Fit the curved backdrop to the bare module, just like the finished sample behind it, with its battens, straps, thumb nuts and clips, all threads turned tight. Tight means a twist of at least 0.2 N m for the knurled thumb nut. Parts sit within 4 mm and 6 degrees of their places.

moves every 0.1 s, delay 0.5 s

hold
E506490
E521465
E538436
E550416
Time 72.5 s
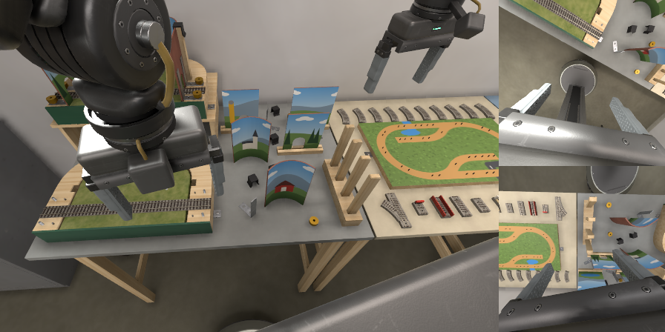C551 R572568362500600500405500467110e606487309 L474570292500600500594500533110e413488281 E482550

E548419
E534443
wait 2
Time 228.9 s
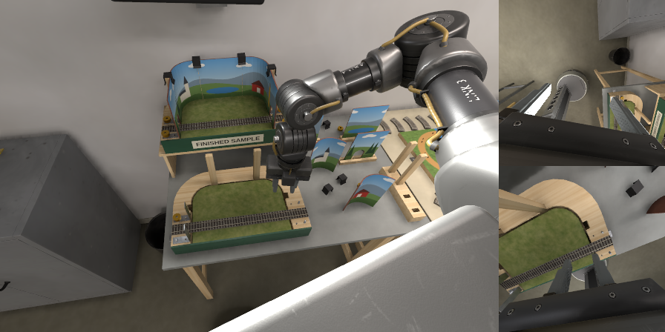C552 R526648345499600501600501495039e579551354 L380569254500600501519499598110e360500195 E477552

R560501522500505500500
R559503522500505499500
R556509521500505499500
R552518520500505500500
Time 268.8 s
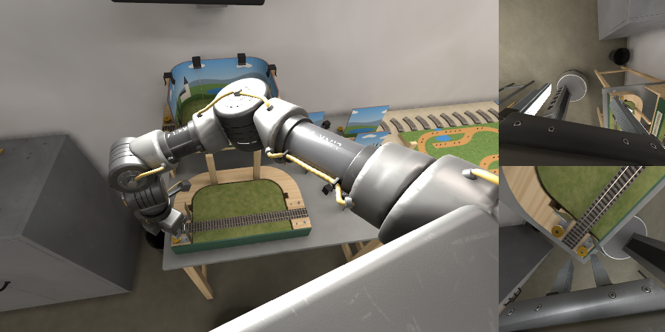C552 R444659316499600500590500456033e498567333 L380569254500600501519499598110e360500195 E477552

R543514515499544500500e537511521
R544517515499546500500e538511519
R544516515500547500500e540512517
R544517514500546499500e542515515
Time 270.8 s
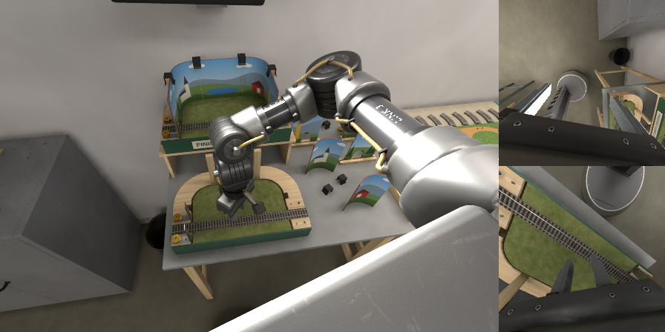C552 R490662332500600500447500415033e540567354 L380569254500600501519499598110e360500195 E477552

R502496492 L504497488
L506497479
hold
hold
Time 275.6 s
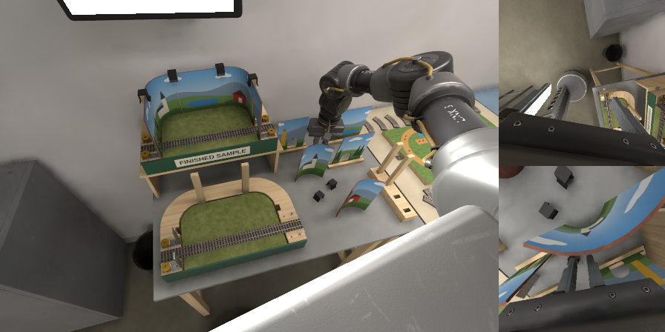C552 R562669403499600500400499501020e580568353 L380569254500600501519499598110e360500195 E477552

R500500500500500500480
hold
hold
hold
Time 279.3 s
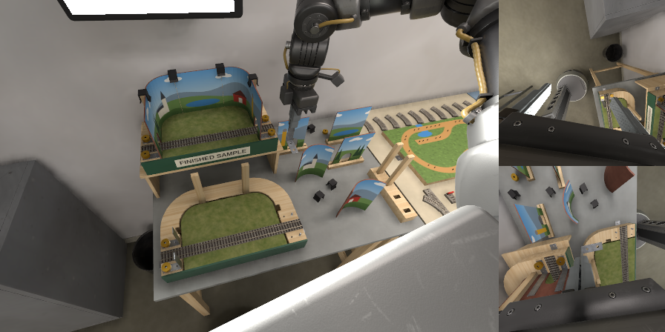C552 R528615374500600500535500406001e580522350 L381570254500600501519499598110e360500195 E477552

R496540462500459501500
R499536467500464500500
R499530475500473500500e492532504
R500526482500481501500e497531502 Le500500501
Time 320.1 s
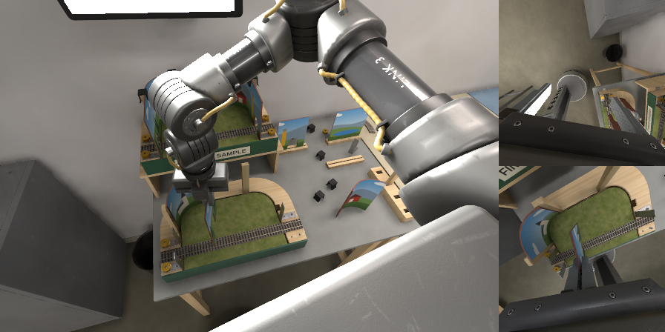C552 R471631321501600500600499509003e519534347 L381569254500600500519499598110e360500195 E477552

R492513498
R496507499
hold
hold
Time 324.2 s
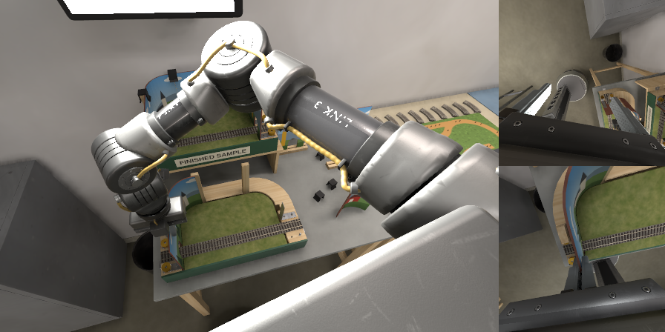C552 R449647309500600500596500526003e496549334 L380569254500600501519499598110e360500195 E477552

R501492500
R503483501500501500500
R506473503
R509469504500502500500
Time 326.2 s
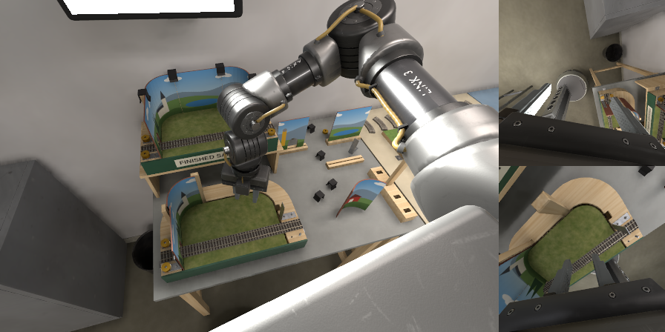C552 R499645336500600500598500478038e549546356 L380569254500600501519499598110e360500195 E477552

R553525528501515500500
R553525527500515500500
R555525528500515500500
R553524527501515500500
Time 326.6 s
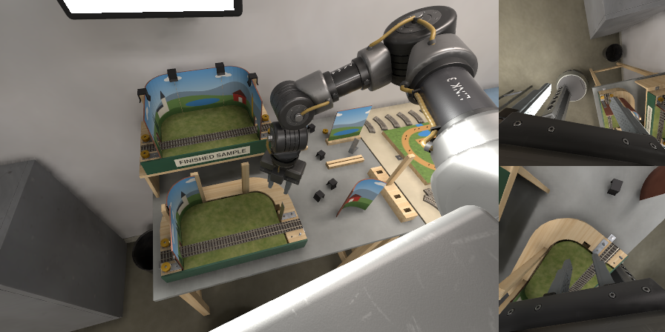C552 R523653348499600499590500456038e574551355 L380569254500600501519499598110e360500195 E477552

R550523525501514500500
R544521523501512500500
R536518519500510500500
R528516515500508500500
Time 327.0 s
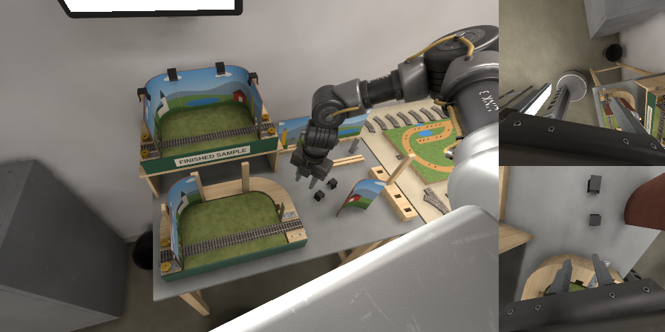C552 R546663361500600499578500437038e593556350 L380569254500600501519499598110e360499195 E477552

R518515510501506500500
R510513505
R504507501
R501502500
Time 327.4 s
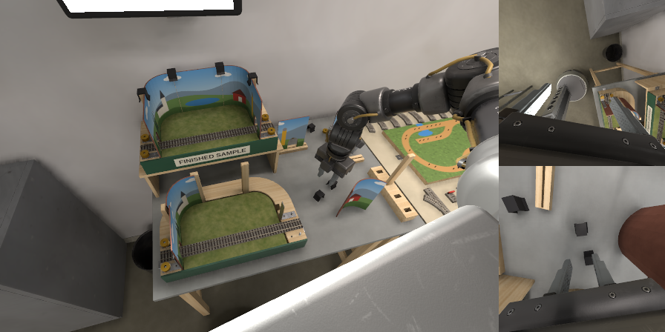C552 R566673372500600500564500423038e603561345 L380569254500600501519499598110e360499195 E477552

hold
hold
hold
hold
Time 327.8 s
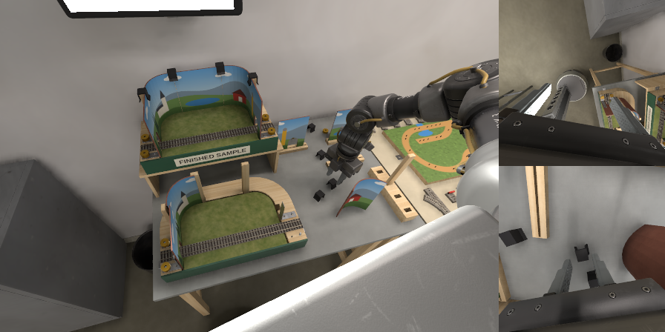C552 R575679377500600500557500418038e604565343 L380569254500600501519499598110e360499195 E477552

R499500500
hold
hold
R500500499
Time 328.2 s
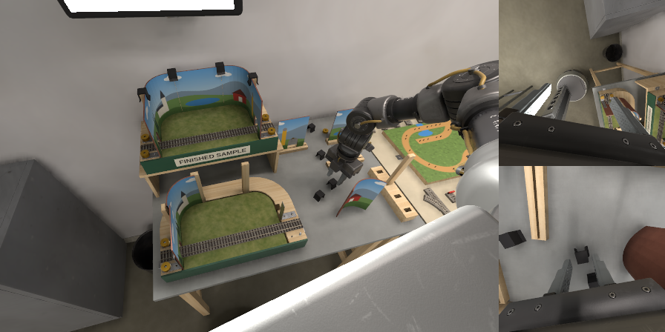C552 R575680377500600500557501418038e604566343 L380569254500600501519499598110e360499195 E477552

hold
R500501500
R500508500
R500516499
R500519499
R500518500
R500511500
R500504500
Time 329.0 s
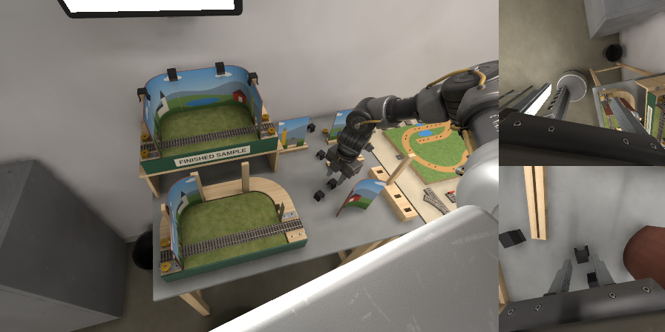C552 R575680377500600500557501418038e603566344 L380569254500600501519499598110e360499195 E477552

R500500500500500500500
R500500500500500500462
hold
R500500500
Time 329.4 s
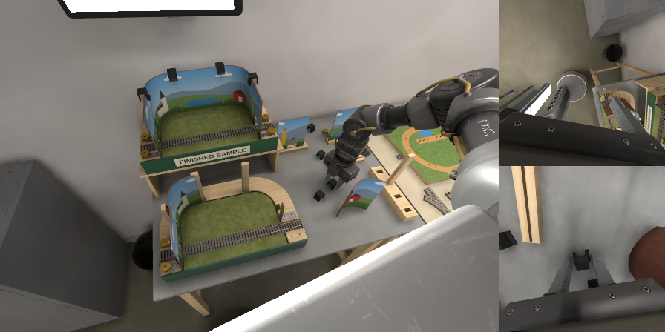C552 R575687376500600500557500418038e601571344 L380569254500600501519499598110e360499195 E477552

hold
hold
hold
R500499500
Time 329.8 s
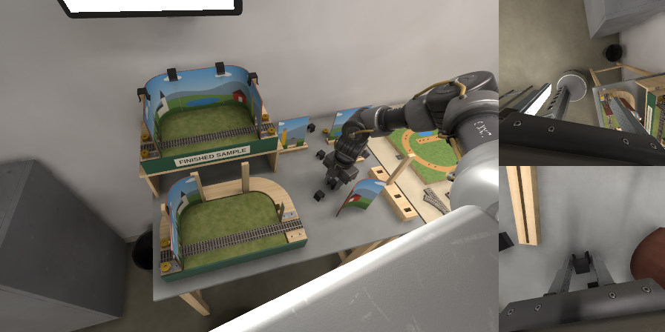C552 R575688376500600500557500418038e600572344 L380569254500600501519499598110e360499195 E477552

R500494500
R500487500
R500476500
R500468500
R500464499
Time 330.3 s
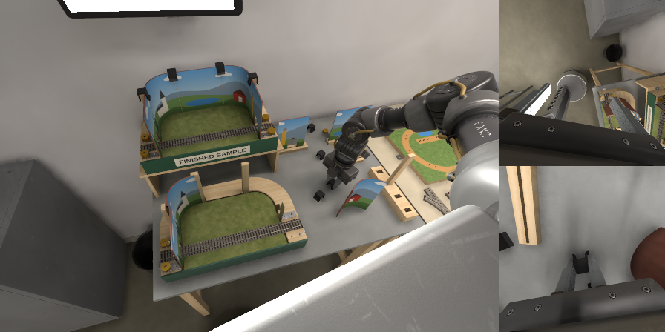C552 R575688376500600500557500418023e600572344 L380569254500600501519499598110e360499195 E477552

R500466499
R500473500
R500482500
R500491500
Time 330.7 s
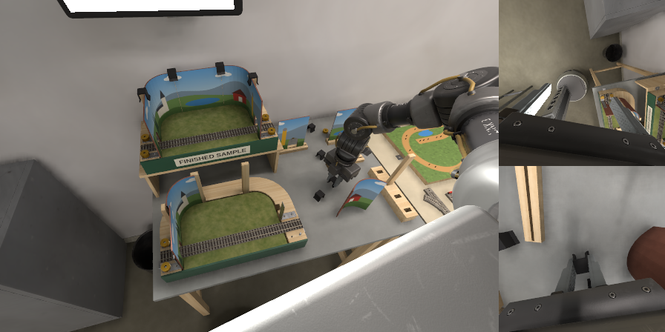C552 R575683376500600501557501418023e603568343 L380569254500600501519499598110e360499195 E477552

hold
hold
hold
hold
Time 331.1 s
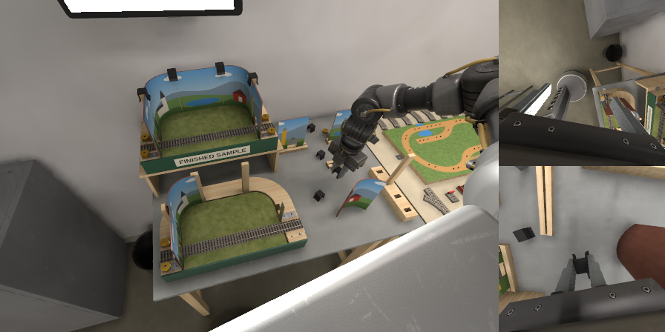C552 R575669377500600501557501418023e608560342 L380569254500600501519499598110e360499195 E477552

R494498497500499500500
R486496494500496500500e494495504
R474492490500493500500
R464489487500491500500
R454486483500488500500
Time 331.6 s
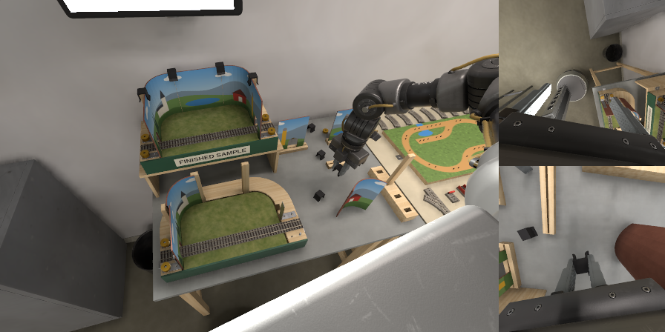C552 R575667376500600500557500418023e608559341 L380569254500600501519499598110e360499195 E477552

R448484480500486500500
R444483478499485500500e468492517
R443483478499485500500e463490518
R444483478499485500500
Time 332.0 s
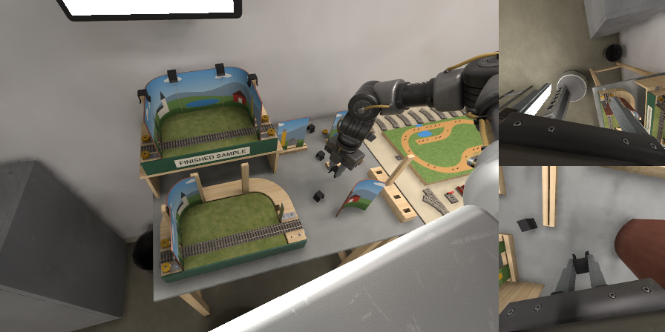C552 R569667374500600500561501421023e606559343 L380570254500600501519499598110e359500195 E477552

R444483478500485500500
R443482479500485500500
R444483478500485500500
R444483478499485500500e446489510
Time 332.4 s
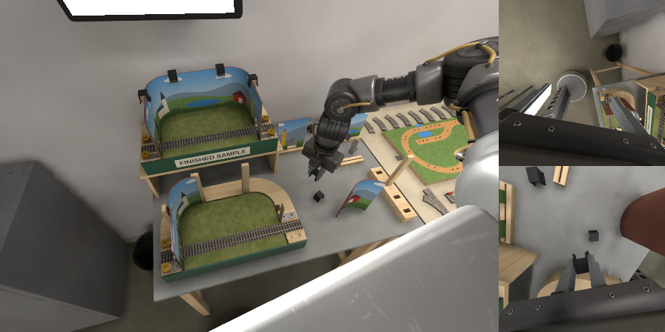C552 R549660366500600500575501434023e596557348 L380570254500600501519499598110e359500195 E477552

R443483478500485500500e444487507
R443483479500485500500e444488503
R445483478500485500500e446490499
R445482479500485500500e445489495
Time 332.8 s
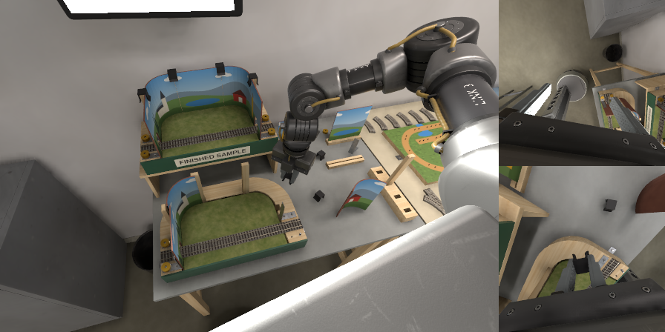C552 R525652356500600500588500452023e578553354 L380569254500600501519499598110e360500195 E477552

R444483478500485500500e443488491
R443483478500485500500
R443482478500485501500
R444483479500485501500
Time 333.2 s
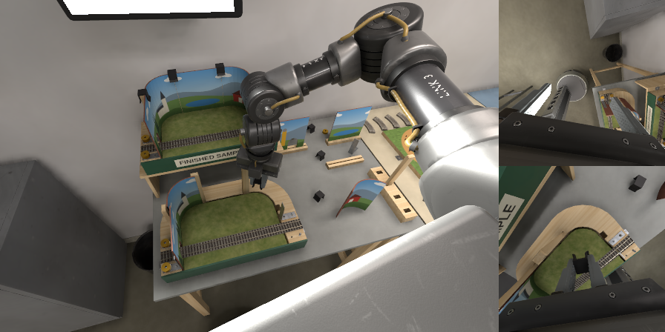C552 R502645347500600500596500473023e555549357 L381570254500600500519499598110e360500195 E477552

R446484480500485500500e449479476
R452485481500487500500e452477473
R457488483500488501500e460486475
R467497487500491501500e471498481
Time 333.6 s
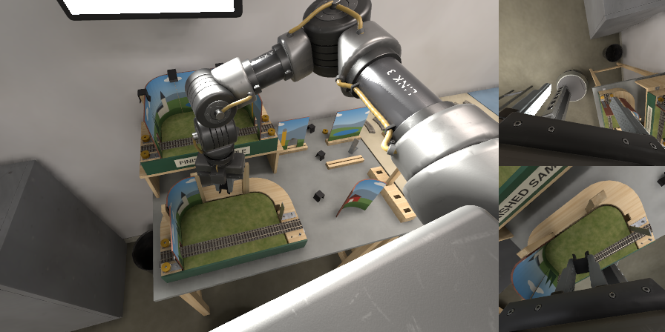C552 R478638337500600500600500494023e531544353 L380569254500600501519499598110e360500195 E477552

R475505491500493501500
R486510495500496500500
R494511498
R499508500
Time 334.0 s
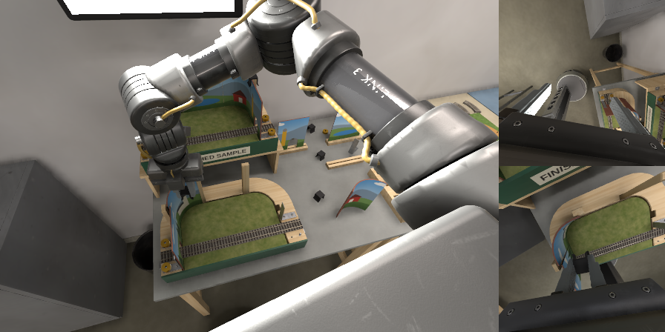C552 R456631328500600500599500516023e510536342 L381570254500600501519499598110e360500195 E477552

R500503500
hold
hold
hold
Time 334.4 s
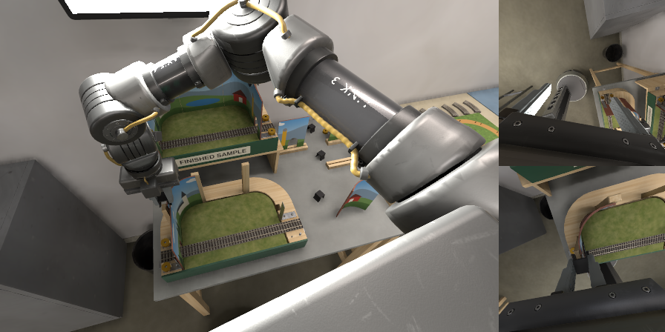C552 R445632324500600500597500526023e500537336 L381569254500600501519499598110e360500195 E477552

hold
R501500500
hold
hold
hold
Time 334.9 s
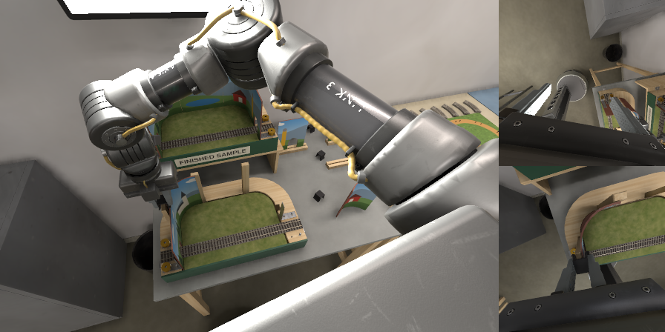C552 R444634323500600500597500526023e499539335 L380569254500600501519499598110e360500195 E477552

R501501500
R501503500500499500500
R501505499
R500505499
R500505500
R499504500
R497504499
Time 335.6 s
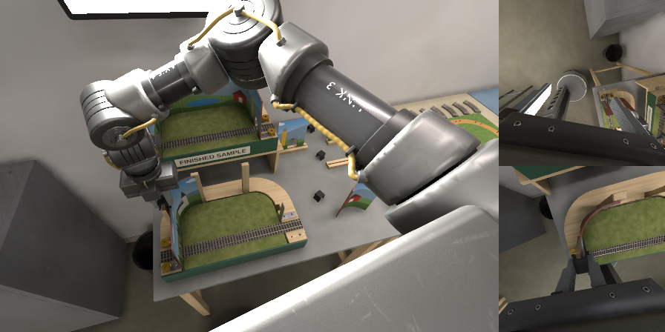C552 R445634323500600500597500526023e499539335 L380569254500600501519499598110e360500195 E477552

R497504499
R499505499
R500506500
R500506500
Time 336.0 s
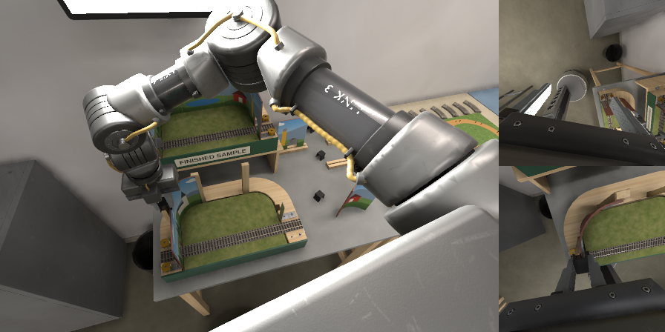C552 R445637323500600500596500527023e499540335 L380569254500600501519499598110e360500195 E477552

R500506500
R500506500
R500506500
R500505500
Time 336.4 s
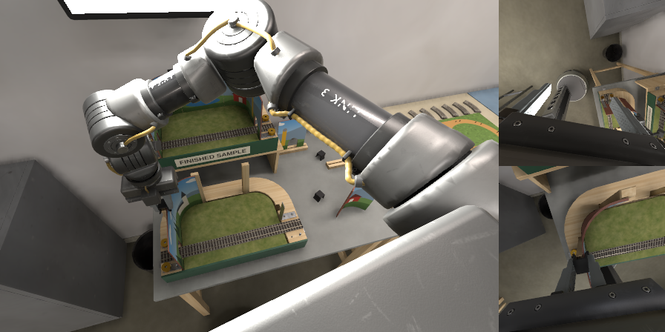C552 R444639323500600500596500527023e498542335 L381569254500600501519499598110e360500195 E477552

R501504500
hold
hold
hold
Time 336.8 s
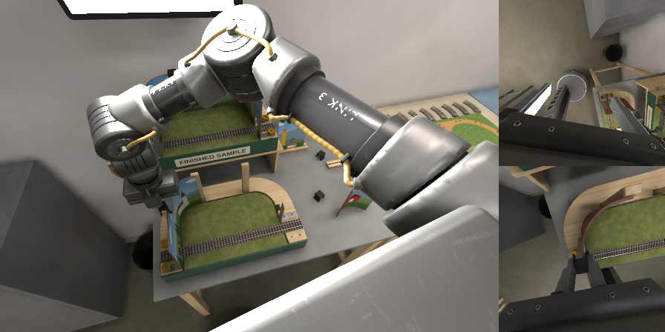C552 R444641323500600500596500527023e497544334 L380569254500600501519499598110e360500195 E477552

R500501500500500500515
R500500500
hold
hold
